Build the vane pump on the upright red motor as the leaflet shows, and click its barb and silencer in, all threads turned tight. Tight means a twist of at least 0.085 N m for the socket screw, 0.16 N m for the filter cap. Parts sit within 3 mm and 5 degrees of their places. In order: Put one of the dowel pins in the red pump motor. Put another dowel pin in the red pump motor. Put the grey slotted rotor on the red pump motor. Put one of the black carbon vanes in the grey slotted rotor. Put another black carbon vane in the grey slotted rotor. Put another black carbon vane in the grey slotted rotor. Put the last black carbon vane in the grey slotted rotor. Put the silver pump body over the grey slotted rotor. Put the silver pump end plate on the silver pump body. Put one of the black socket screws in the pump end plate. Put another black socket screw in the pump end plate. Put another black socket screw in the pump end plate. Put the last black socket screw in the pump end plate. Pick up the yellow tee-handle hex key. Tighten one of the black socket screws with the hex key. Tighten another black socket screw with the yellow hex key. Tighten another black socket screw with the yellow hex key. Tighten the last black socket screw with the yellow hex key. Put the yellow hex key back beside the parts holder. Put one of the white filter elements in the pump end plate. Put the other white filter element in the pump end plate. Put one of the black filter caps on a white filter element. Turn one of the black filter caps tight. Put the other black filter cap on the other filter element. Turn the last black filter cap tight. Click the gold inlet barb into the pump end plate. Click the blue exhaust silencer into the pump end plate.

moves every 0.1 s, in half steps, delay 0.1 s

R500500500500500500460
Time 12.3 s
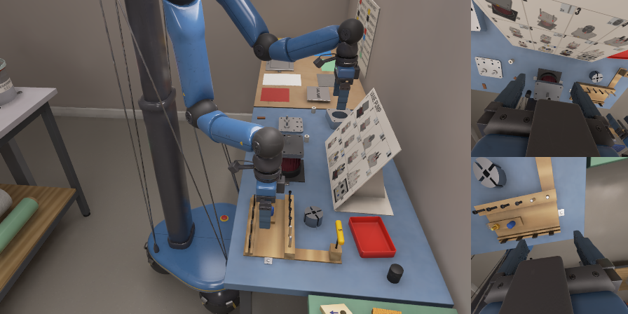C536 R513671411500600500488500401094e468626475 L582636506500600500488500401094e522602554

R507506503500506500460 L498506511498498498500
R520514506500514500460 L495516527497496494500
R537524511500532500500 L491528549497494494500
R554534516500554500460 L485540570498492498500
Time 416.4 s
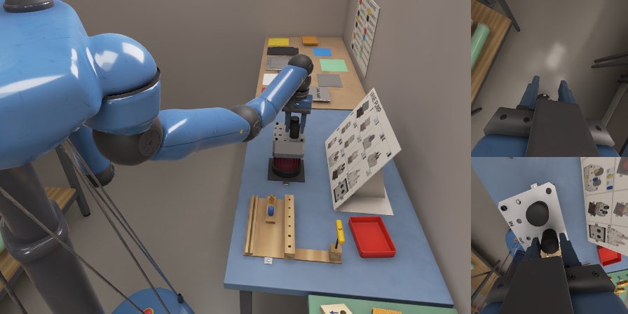C536 R545659499500600500599500485040e498613435 L368665539492590543599500517041e382667456

R500498500500384500500
R500500498500382500500
R500500498500410500460
R500500500500458500500
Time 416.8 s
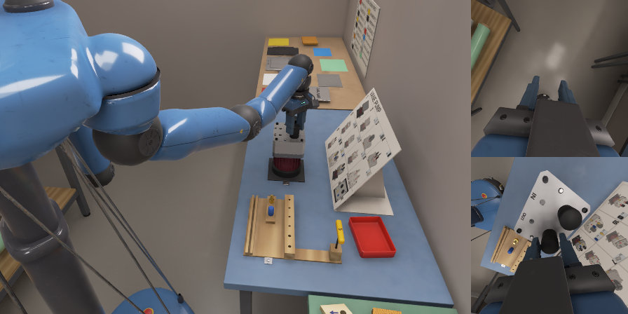C536 R545659499500600500573500568040e498612435 L368665539492590543599500517041e382667456

hold
hold
hold
hold
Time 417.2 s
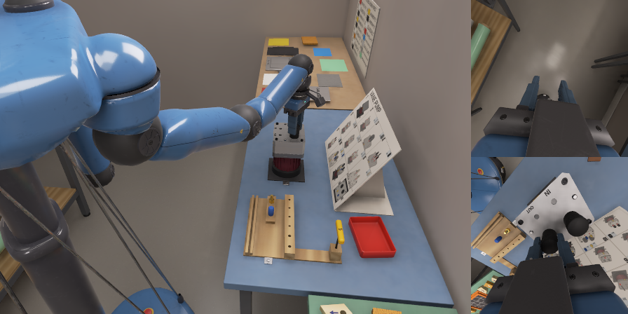C536 R545659499500600500559500581032e498612435 L368665539492590543599500517041e382667456

R500500498500528500500
R500502500500574500500
R500502500500606500500
R500502500500616500500
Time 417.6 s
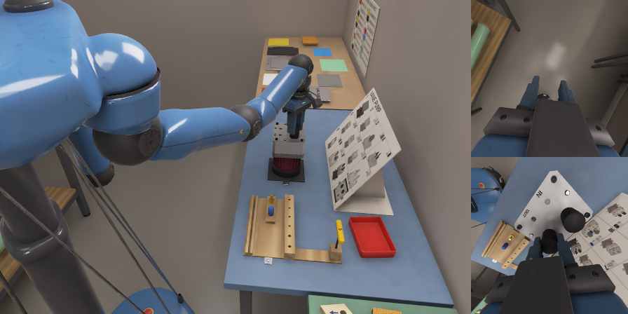C536 R545659499500600500578500562032e498612435 L368665539492590543599500517041e382667456

R500502500500616500500
R500502500500616500500
R500502500500616500500
R500502500500618500500
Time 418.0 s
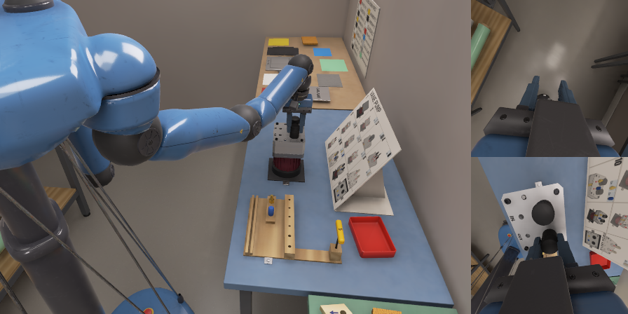C536 R545659499500600500598500478032e498612435 L368665539492590543599500517041e382667456

R500502500500618500500
R500502500500616500500
R502502500500616500500
R502502500500616500500
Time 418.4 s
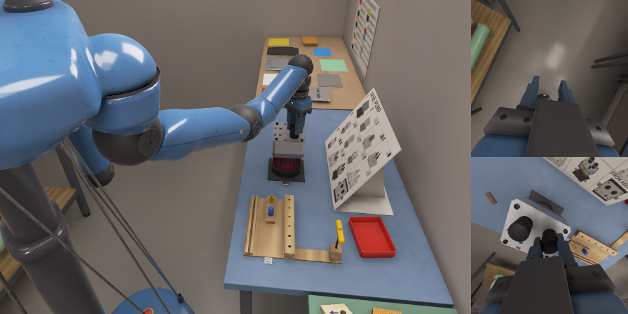C536 R545659499500600500543500410032e498612435 L368665539492590543599500517041e382667456

R502502500500616500500
R502502500500618500500
R502502500500618500500
R502502498500616500500
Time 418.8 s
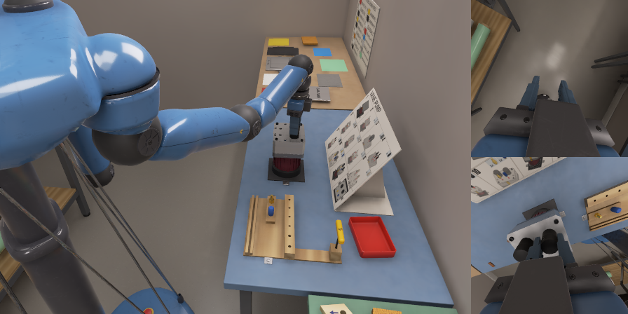C536 R545659499500600500457500410032e498612435 L368665539492590543599500517041e382667456

R502502498500616500500
R500502498500618500500
R500502498500618500500
R500502498500616500500
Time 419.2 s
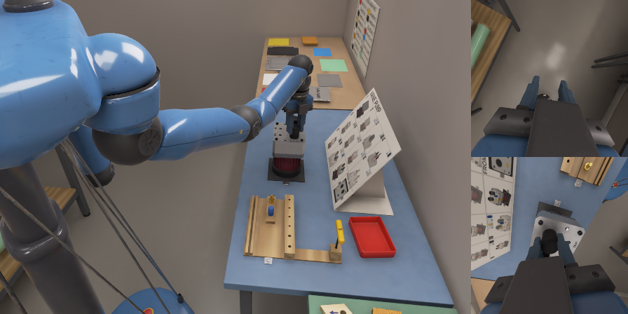C536 R545659499500600500403500477032e498613435 L368665539492590543599500517041e382667456

R500502498500592500500
R500500500500546500500
R502500500
hold
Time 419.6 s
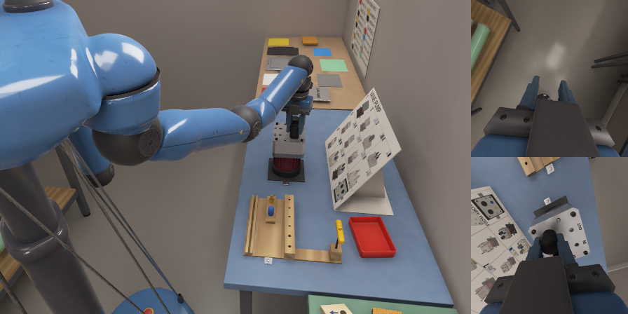C536 R545659498500600500408500538032e498613435 L368665539492590543599500517041e382667456

hold
R502500500500504500510
R502500500500504500509
hold
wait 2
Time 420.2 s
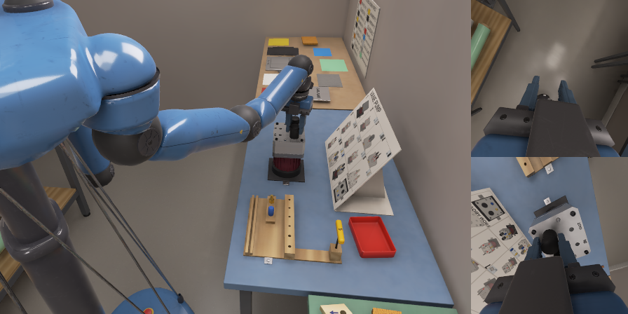C536 R545659498500600500408500539041e498613435 L368665539492590543599500517041e382667456

hold
hold
hold
hold
R498480500 L518508501500504500487
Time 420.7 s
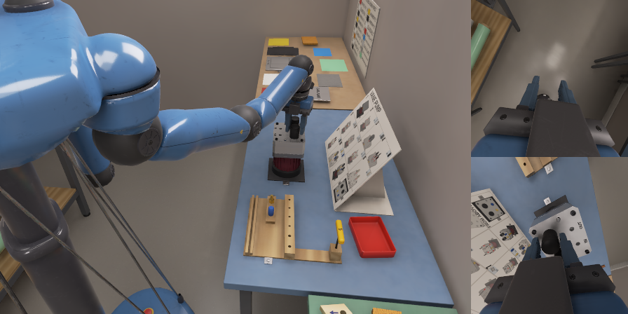C536 R545659498500600500408500540041e498613435 L368665539492590543599500517041e382667456

R500460498 L539518501498508500500
R501458494500498500500 L561526498496512499500
R499468486500496500500 L579530497496516499500
R501482473507494493500 L578528493498518498500
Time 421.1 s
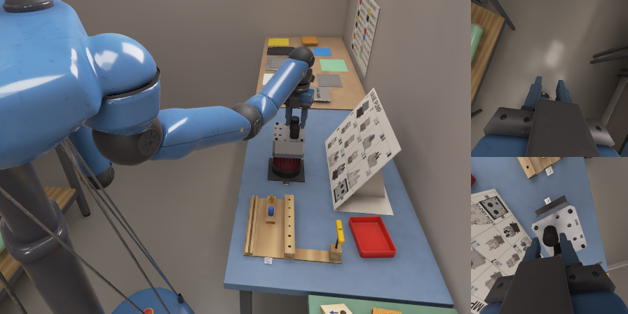C536 R545652498500600500408500539041e499611435 L379670539495591542599500510027e383667454

R503494461515494485500 L567522489498516498500
R503498453519492482500 L562518486496516499500
R502500438521488480500 L570520480494520499500
R501506422518486476500 L579520477494524499500
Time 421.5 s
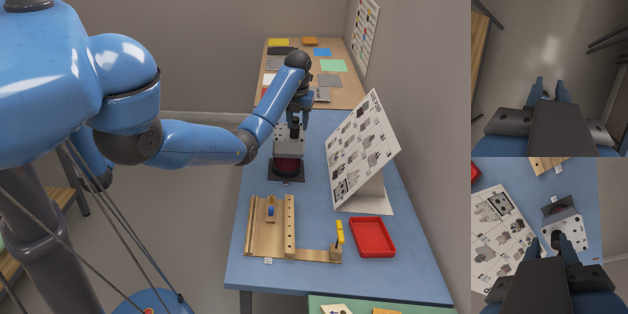C536 R545650489511599513406506534041e496626427 L394675537501592539600500497028e383667450

R501508408513482473500 L586520469494526499500
R501510400507480472500 L591520464494530501500
R500512396499480474500 L594518458492534502500
R500514394491480475500 L593516454492534502500
